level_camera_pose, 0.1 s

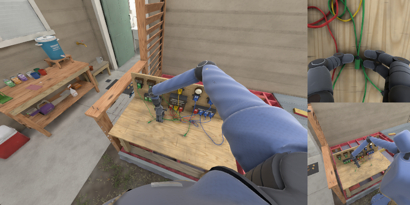R 89 910 635, 26 96 -11, -37 0 -93, 25, tips 0 -24 159, 15 23 160, -15 23 160. Camera 920, 0 72 69, 100 0 0
R522728409526596489463500407025t500500500i500500500m500500500

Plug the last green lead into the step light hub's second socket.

R523728409526596489463500407018t500505500i500496501m500496501
